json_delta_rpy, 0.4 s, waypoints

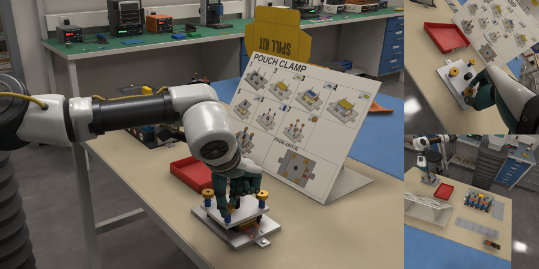R 459 -568 76, -1 0 -100, 91 42 0, 12, tips 14 27 125, 17 62 125, 7 45 69, -10 41 62, -21 40 56. Base. Camera 48 -1098 514, 50 77 -40, 83 -55 -1

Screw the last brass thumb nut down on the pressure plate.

{"arm": {"position": {"x": -0.3, "y": 0.4, "z": 0.4}, "grip": 0.19, "thumb": {"thumb_x": -1.4, "thumb_y": -4.2, "thumb_z": 0.0}, "index": {"index_x": 1.8, "index_y": 5.5, "index_z": -0.1}, "middle": {"middle_x": 0.0, "middle_y": 0.0, "middle_z": -0.7}, "ring": {"ring_x": -0.1, "ring_y": 0.0, "ring_z": -0.4}, "little": {"little_x": -0.3, "little_y": 0.0, "little_z": -0.4}}}
